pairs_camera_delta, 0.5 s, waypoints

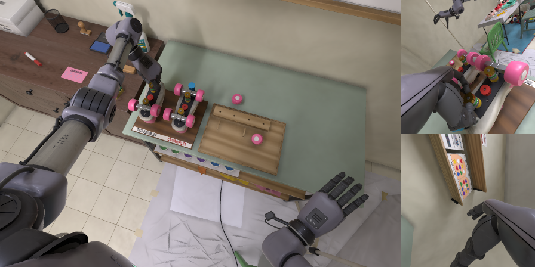R 369 165 547, 82 -18 55, 18 -82 -54, 96, tips 15 -12 123, 26 105 124, 5 106 125, -16 106 122, -40 102 103. L -203 -204 840, 1 36 93, -81 -54 21, 11, tips 15 -28 108, 22 -63 110, 5 -45 63, -12 -43 56, -28 -40 51. Base. Head 33 69. Camera 869, 0 -36 -93

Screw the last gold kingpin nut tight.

R: position x=-1 y=+0 z=+0 rotation rx=+0.1 ry=-0.2 rz=+0.3 thumb thumb_x=+0 thumb_y=+0 thumb_z=+0 middle middle_x=+0 middle_y=+0 middle_z=+0 ring ring_x=+0 ring_y=+0 ring_z=+0 | L: position x=-3 y=-3 z=+1 rotation rx=-0.4 ry=-18.3 rz=-47.6 grip=+6 thumb thumb_x=+0 thumb_y=+5 thumb_z=+0 index index_x=+0 index_y=-6 index_z=-1 middle middle_x=+0 middle_y=+0 middle_z=+0 ring ring_x=+0 ring_y=+0 ring_z=+0 little little_x=+0 little_y=+0 little_z=+0 | base forward=+0 left=+0 turn_left=+0.0 | head pan=-0.2 tilt=-0.1
